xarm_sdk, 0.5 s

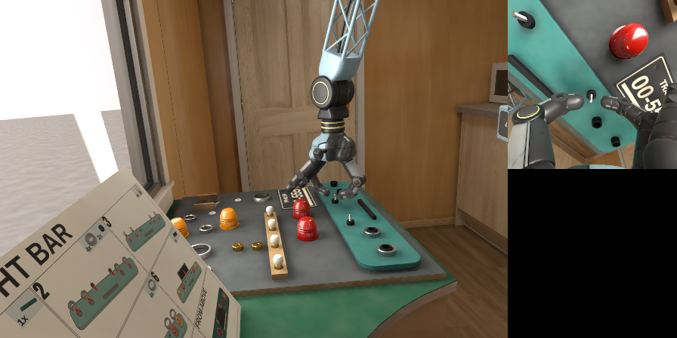R 566 -75 46, 1 0 -100, 90 -43 1, 26, tips 0 -26 158, 30 124 157, 0 24 160, -30 121 161. Base. Camera 550 847 381, 24 -94 -26, -97 -22 -9
arm.set_servo_cartesian([565.5, -75.4, 45.9, 179.6, -0.2, 64.4])
arm.set_gripper_position(144)
arm.move_thumb(0.0, -25.7, 158.0)
arm.move_index(30.3, 124.1, 157.5)
arm.move_middle(0.0, 23.5, 159.7)
arm.move_ring(-30.3, 120.6, 160.6)
base.move(0.0, 0.0, 0.0)

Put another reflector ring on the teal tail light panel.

arm.set_servo_cartesian([607.5, -53.6, 72.0, 179.5, -0.3, 89.9])
arm.set_gripper_position(248)
arm.move_thumb(0.0, -34.8, 158.1)
arm.move_index(30.3, 124.7, 156.9)
arm.move_middle(0.0, 32.9, 159.7)
arm.move_ring(-30.3, 125.0, 156.4)
base.move(0.1, 0.0, 0.0)
